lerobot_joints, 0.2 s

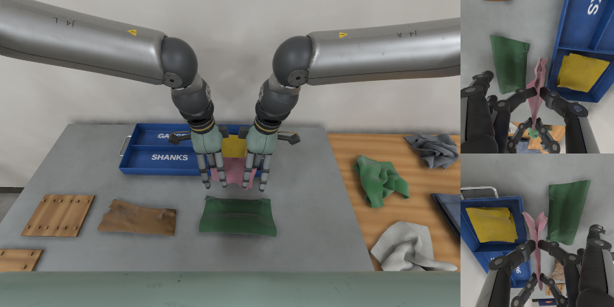R joints 107 29 -105 118 -69 10 -1, 447 -62 188, -1 15 -99, -100 -1 1, 0, tips 0 -10 144, 23 88 140, 0 8 145, -23 78 145. L joints 114 24 -114 117 -58 14 3, 448 40 188, -1 -16 -99, 100 1 -1, 0, tips 0 11 143, 23 -78 145, 0 -6 143, -23 -78 145. Torso joints 813. Base. Head 0 54. Camera 129 0 669, 58 0 -81, 0 -100 0
{"right_j1.pos": 106.8, "right_j2.pos": 29.2, "right_j3.pos": -105.2, "right_j4.pos": 117.6, "right_j5.pos": -68.6, "right_j6.pos": 10.2, "right_j7.pos": -1.5, "right_grip.pos": 0, "right_thumb_x.pos": 0.0, "right_thumb_y.pos": -10.4, "right_thumb_z.pos": 144.2, "right_index_x.pos": 23.0, "right_index_y.pos": 88.5, "right_index_z.pos": 140.4, "right_middle_x.pos": 0.0, "right_middle_y.pos": 7.6, "right_middle_z.pos": 145.4, "right_ring_x.pos": -23.0, "right_ring_y.pos": 77.7, "right_ring_z.pos": 145.4, "left_j1.pos": 114.3, "left_j2.pos": 23.9, "left_j3.pos": -114.4, "left_j4.pos": 116.8, "left_j5.pos": -58.2, "left_j6.pos": 13.7, "left_j7.pos": 3.4, "left_grip.pos": 0, "left_thumb_x.pos": 0.0, "left_thumb_y.pos": 11.4, "left_thumb_z.pos": 143.0, "left_index_x.pos": 23.0, "left_index_y.pos": -77.6, "left_index_z.pos": 144.8, "left_middle_x.pos": 0.0, "left_middle_y.pos": -6.3, "left_middle_z.pos": 143.5, "left_ring_x.pos": -23.0, "left_ring_y.pos": -77.6, "left_ring_z.pos": 145.2, "t1.pos": 812.9, "forward.pos": 0.0, "left.pos": 0.0, "turn_left.pos": 0.0, "pan.pos": 0.0, "tilt.pos": 54.4}

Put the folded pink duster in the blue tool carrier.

{"right_j1.pos": 105.7, "right_j2.pos": 29.3, "right_j3.pos": -106.7, "right_j4.pos": 118.1, "right_j5.pos": -67.4, "right_j6.pos": 8.3, "right_j7.pos": -1.5, "right_grip.pos": 0, "right_thumb_x.pos": 0.0, "right_thumb_y.pos": -5.2, "right_thumb_z.pos": 142.0, "right_index_x.pos": 23.0, "right_index_y.pos": 88.4, "right_index_z.pos": 140.1, "right_middle_x.pos": 0.0, "right_middle_y.pos": 1.2, "right_middle_z.pos": 141.9, "right_ring_x.pos": -23.0, "right_ring_y.pos": 77.7, "right_ring_z.pos": 145.0, "left_j1.pos": 112.5, "left_j2.pos": 23.2, "left_j3.pos": -115.0, "left_j4.pos": 116.5, "left_j5.pos": -57.5, "left_j6.pos": 11.8, "left_j7.pos": 3.3, "left_grip.pos": 0, "left_thumb_x.pos": 0.0, "left_thumb_y.pos": 1.5, "left_thumb_z.pos": 138.7, "left_index_x.pos": 23.0, "left_index_y.pos": -78.1, "left_index_z.pos": 144.6, "left_middle_x.pos": 0.0, "left_middle_y.pos": 7.9, "left_middle_z.pos": 136.8, "left_ring_x.pos": -23.0, "left_ring_y.pos": -78.2, "left_ring_z.pos": 145.1, "t1.pos": 812.8, "forward.pos": -0.2, "left.pos": 0.0, "turn_left.pos": 0.0, "pan.pos": -0.2, "tilt.pos": 54.4}
